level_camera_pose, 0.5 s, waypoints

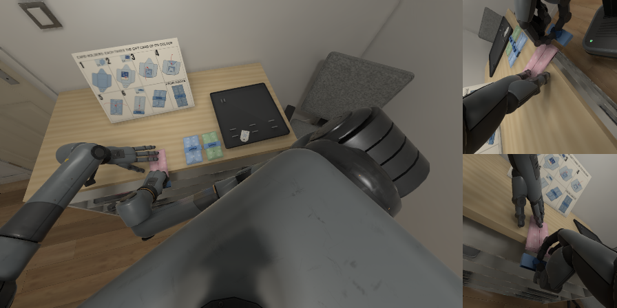R -291 665 195, -1 100 8, 1 -8 100, 0, tips 17 35 107, 25 54 108, 6 45 64, -14 42 57. L -437 655 296, -33 91 25, -91 -23 -35, 49, tips 71 -87 87, 34 -149 88, 6 -156 98, -22 -148 92. Base. Camera 1528, 0 89 45, 100 0 0
R427666299499600508501492600000t500500500i500500500m500500500r500500500 L391664324467591525409477465049t500500500i500500500m500500500r500500500 B500500500

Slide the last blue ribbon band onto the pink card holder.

R426665302497600509497491600000t502506498i499494497m500500501r500499500 L390665324465591524410475465047i500499497m500505507
